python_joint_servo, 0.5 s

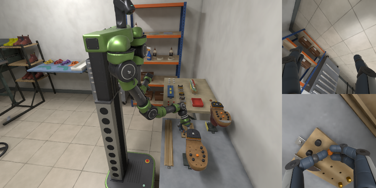R joints -44 20 58 -41 -80 -85, 486 74 773, 0 -1 -100, -73 69 0, 4, tips 0 -11 128, 12 10 130, -12 10 130. L joints 79 -14 117 -28 -108 -33, 83 565 884, -2 48 -88, -70 -63 -33, 126, tips 0 75 145, 12 -74 147, -12 -74 147. Torso joints 698. Base. Camera 306 -954 1703, -16 86 -48, 99 16 -3
right.servo_j([-0.770, 0.354, 1.018, -0.714, -1.392, -1.477])
right.gripper.move(0.004)
right.move_thumb(0.000, -0.011, 0.128)
right.move_index(0.012, 0.010, 0.130)
right.move_middle(-0.012, 0.010, 0.130)
left.servo_j([1.378, -0.251, 2.038, -0.487, -1.891, -0.582])
left.gripper.move(0.126)
left.move_thumb(0.000, 0.075, 0.145)
left.move_index(0.012, -0.074, 0.147)
left.move_middle(-0.012, -0.074, 0.147)
torso.move(0.698)
base.move(0.000, 0.000, 0.000)

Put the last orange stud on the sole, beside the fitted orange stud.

right.servo_j([-0.775, 0.340, 1.069, -0.708, -1.423, -1.501])
right.gripper.move(0.001)
right.move_thumb(0.000, -0.009, 0.128)
right.move_index(0.012, 0.008, 0.129)
right.move_middle(-0.012, 0.008, 0.129)
left.servo_j([1.379, -0.251, 2.039, -0.487, -1.891, -0.584])
